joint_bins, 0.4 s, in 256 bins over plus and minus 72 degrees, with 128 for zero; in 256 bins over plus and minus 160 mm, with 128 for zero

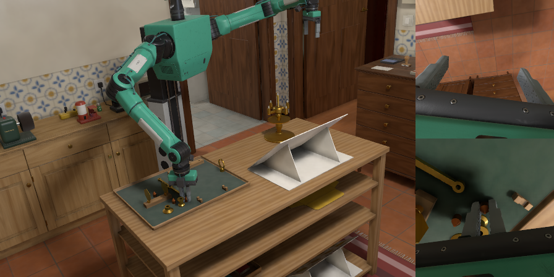R joints 64 71 -104 71 -85 50 -115, 494 -646 21, 1 0 -100, 92 40 1, 14. L joints 107 57 -91 85 -82 104 -101, 623 418 484, 0 0 -100, -77 64 1, 110. Torso joints 754. Base. Camera 1443 -1738 902, -54 74 -40, 83 55 -10

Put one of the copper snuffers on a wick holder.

136 135 130 142 120 137 137 0 128 128 128 128 128 128 128 255 128 128 128 128
